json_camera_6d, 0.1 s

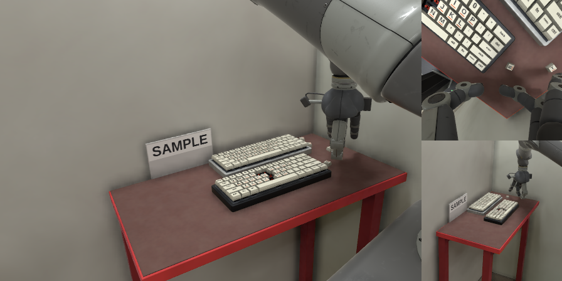R 338 34 856, 6 94 34, 43 -33 84, 28, tips 0 -27 158, 30 123 159, 0 24 160, -30 125 157. Camera 443, -8 -92 -38
{"arm": {"position": [0.338, 0.034, 0.856], "rotation": [-0.900, -0.097, 0.426, 0.433, -0.328, 0.840], "gripper": 0.028, "thumb": [0.000, -0.027, 0.158], "index": [0.030, 0.123, 0.159], "middle": [0.000, 0.024, 0.160], "ring": [-0.030, 0.125, 0.157]}}

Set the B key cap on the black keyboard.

{"arm": {"position": [0.334, 0.031, 0.863], "rotation": [-0.729, -0.208, 0.652, 0.683, -0.294, 0.669], "gripper": 0.029, "thumb": [0.000, -0.027, 0.159], "index": [0.030, 0.125, 0.156], "middle": [0.000, 0.025, 0.160], "ring": [-0.030, 0.125, 0.157]}}
